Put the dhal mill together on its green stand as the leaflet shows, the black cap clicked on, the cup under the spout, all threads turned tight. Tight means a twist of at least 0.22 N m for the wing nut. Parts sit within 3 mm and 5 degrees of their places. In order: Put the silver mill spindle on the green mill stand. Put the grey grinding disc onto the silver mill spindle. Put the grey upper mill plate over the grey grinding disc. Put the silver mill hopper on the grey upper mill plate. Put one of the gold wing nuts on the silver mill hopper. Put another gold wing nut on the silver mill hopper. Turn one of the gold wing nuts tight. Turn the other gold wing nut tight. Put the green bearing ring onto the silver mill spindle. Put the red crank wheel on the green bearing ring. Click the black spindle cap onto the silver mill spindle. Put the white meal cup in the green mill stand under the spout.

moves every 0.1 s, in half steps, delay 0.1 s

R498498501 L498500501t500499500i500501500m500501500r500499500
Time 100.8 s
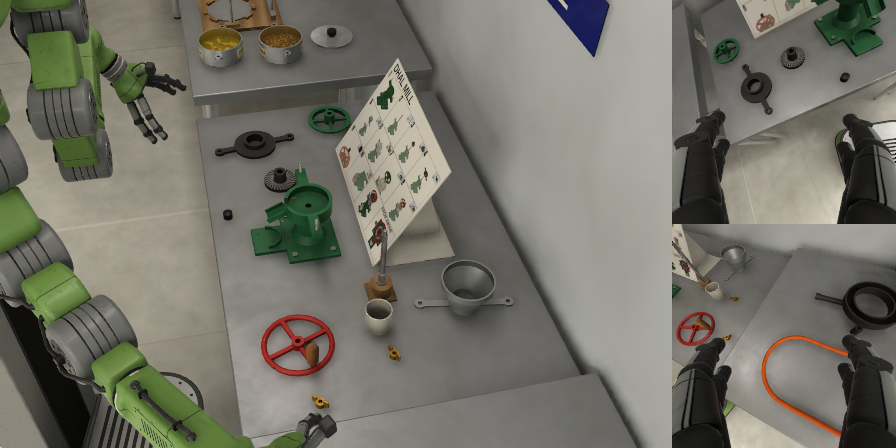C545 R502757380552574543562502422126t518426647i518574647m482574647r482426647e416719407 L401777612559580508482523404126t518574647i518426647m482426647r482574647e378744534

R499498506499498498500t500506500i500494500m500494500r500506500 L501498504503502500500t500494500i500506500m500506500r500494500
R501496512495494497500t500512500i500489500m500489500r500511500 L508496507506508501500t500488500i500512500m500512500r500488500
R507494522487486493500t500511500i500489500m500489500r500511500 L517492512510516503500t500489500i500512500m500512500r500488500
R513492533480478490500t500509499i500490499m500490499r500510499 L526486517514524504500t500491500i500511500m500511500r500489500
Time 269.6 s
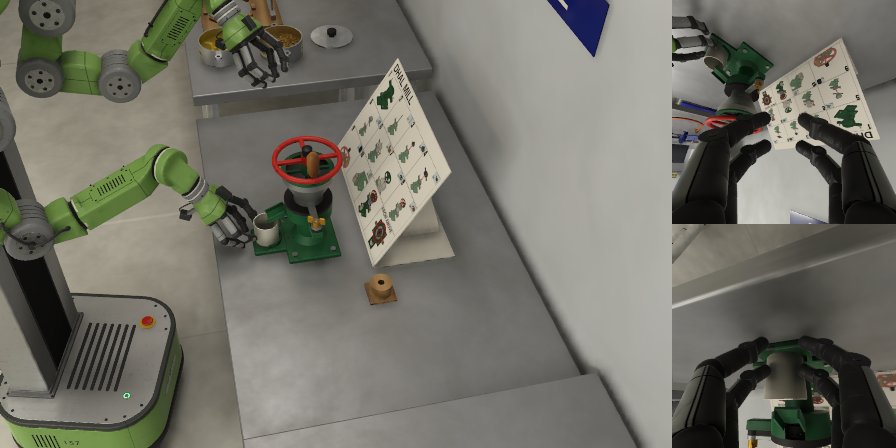C545 R450816553564576496506500600032t518476646i518524646m482524646r482476647e342781519 L464749611560570462554499584029t518522646i518477646m482477646r482522647e373759623

R468468485t500497500i500503500m500503500r500497500
R477456467t500491500i500509500m500509500r500491500
R491448446t500486500i500514500m500514500r500486500
R507440428t500487500i500513500m500514500r500487500
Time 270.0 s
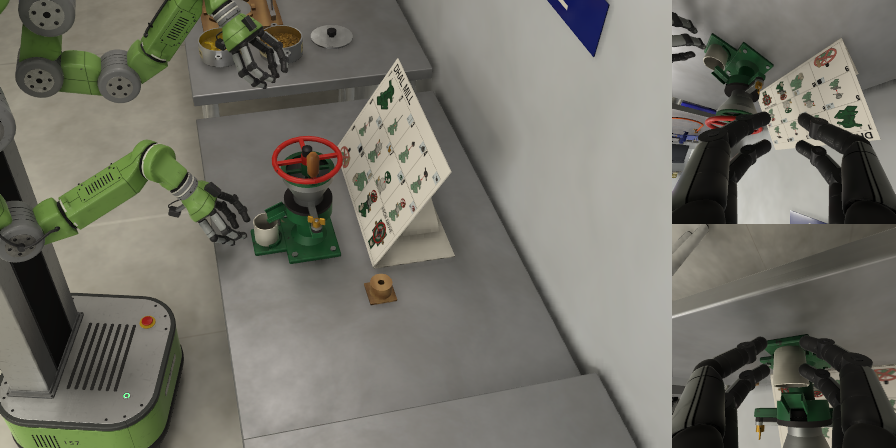C545 R445808547564576497506500600048t518467647i518532647m482531646r482469647e337779516 L464749611560570462554499584029t518522646i518477646m482477646r482522647e373759623

R516436416i500509500
R518434412
R517436418
R512450437r500499500
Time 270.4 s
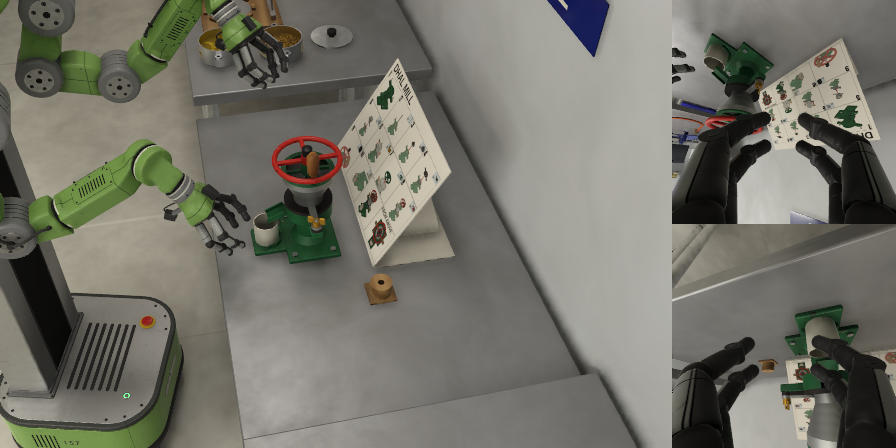C545 R448797532564576497505499600064t518460646i518540647m482540646r482461647e338777518 L464749611560570462554499584029t518522646i518477646m482477646r482522647e373759623

R507464457
R503482478
hold
hold
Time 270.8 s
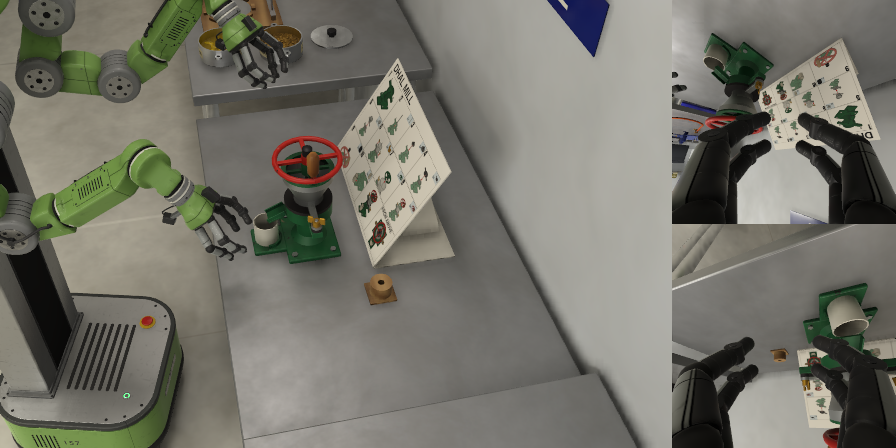C545 R450791524564576497506500600065t518460646i518540647m482540646r482460647e340776518 L464749611560570462554499584029t518522646i518477646m482477646r482522647e373759623

hold
hold
hold
hold
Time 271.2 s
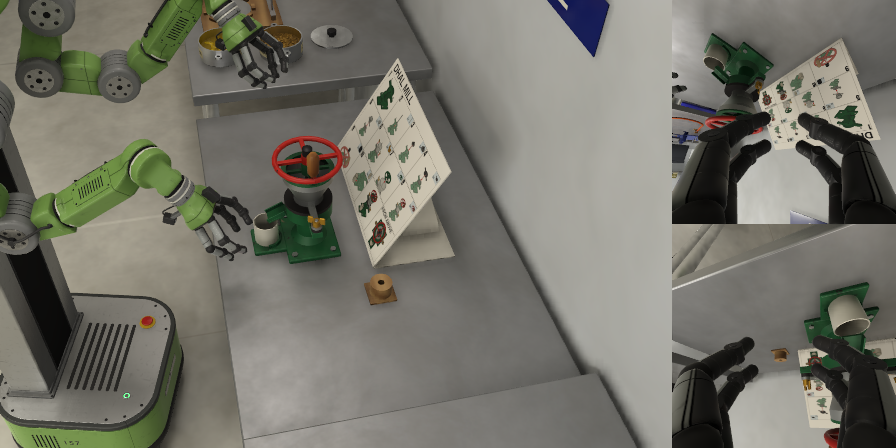C545 R450791524564576496506500600065t518460646i518540647m482540646r482460647e340776518 L464749611560570462554499584029t518522646i518477646m482477646r482522647e373759623

hold
hold
hold
hold
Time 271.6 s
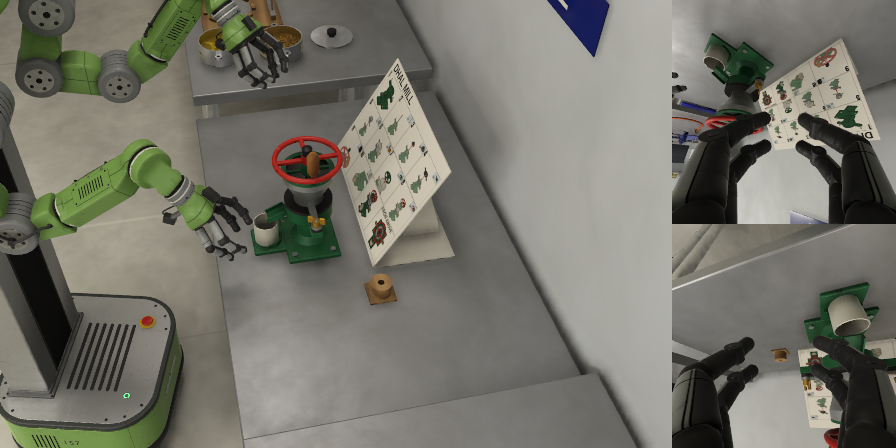C545 R450791524564576496506500600065t518460646i518540647m482540646r482460647e340776518 L464749611560570462554499584029t518522646i518477646m482477646r482522647e373759623

hold
hold
hold
hold
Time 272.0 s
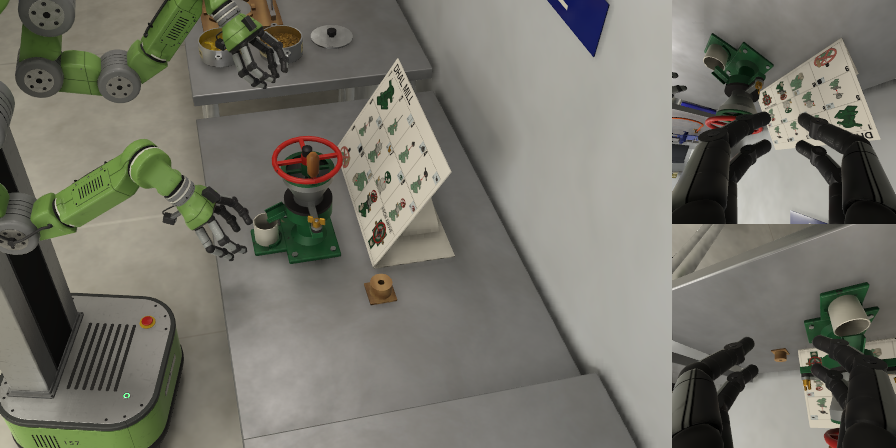C545 R450791524564576496506500600065t518460646i518540647m482540646r482460647e340776518 L464749611560570462554499584029t518522646i518477646m482477646r482522647e373759623

done
